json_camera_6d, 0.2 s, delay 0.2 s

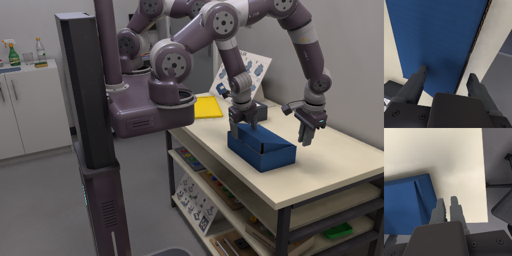R 375 41 1119, 0 82 58, 38 53 -76, 12. L 203 9 1303, 17 75 64, -88 40 -24, 76. Base. Camera 635, -4 -92 -39
{"right": {"position": [0.375, 0.041, 1.119], "rotation": [0.927, -0.219, 0.305, 0.376, 0.533, -0.758], "gripper": 0.012}, "left": {"position": [0.203, 0.009, 1.303], "rotation": [0.436, 0.530, -0.727, -0.884, 0.401, -0.238], "gripper": 0.076}, "base": [0.000, 0.000, 0.000]}

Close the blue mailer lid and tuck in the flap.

{"right": {"position": [0.375, 0.041, 1.119], "rotation": [0.927, -0.219, 0.305, 0.376, 0.533, -0.758], "gripper": 0.012}, "left": {"position": [0.200, 0.029, 1.310], "rotation": [0.430, 0.528, -0.732, -0.892, 0.375, -0.254], "gripper": 0.075}, "base": [0.000, 0.000, 0.000]}
